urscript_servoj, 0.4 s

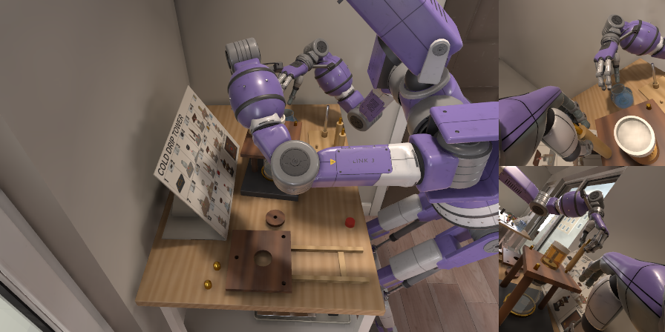R joints 34 26 44 120 96 -96 -42, 408 -292 197, 37 47 -80, 50 63 60, 76, tips 15 1 125, 24 92 126, 6 92 126, -10 40 66. L joints 116 8 -60 82 87 -82 -11, 503 -127 286, 0 0 -100, -13 99 0, 17, tips 16 -30 124, 24 -62 126, 6 -62 125, -10 -41 62. Torso joints 363. Base. Camera 420 718 827, 9 -73 -68, -100 -7 -5
servoj([0.5993, 0.4472, 0.7613, 2.0926, 1.6822, -1.6690, -0.7279]) # right
rq_move(53) # right
set_thumb([0.015, 0.001, 0.125]) # right
set_index([0.024, 0.092, 0.126]) # right
set_middle([0.006, 0.092, 0.126]) # right
set_ring([-0.010, 0.040, 0.066]) # right
servoj([2.0159, 0.1366, -1.0385, 1.4341, 1.5144, -1.4299, -0.1942]) # left
rq_move(210) # left
set_thumb([0.016, -0.030, 0.124]) # left
set_index([0.024, -0.062, 0.126]) # left
set_middle([0.006, -0.062, 0.125]) # left
set_ring([-0.010, -0.041, 0.062]) # left
set_torso([0.363])
set_base([0.000, 0.000, 0.0000])

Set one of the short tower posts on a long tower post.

servoj([1.9697, 0.1634, -1.0298, 1.4597, 1.5145, -1.4007, -0.2060]) # left
rq_move(218) # left
set_thumb([0.015, -0.033, 0.124]) # left
set_index([0.024, -0.061, 0.125]) # left
set_middle([0.006, -0.060, 0.125]) # left
set_ring([-0.010, -0.041, 0.063]) # left
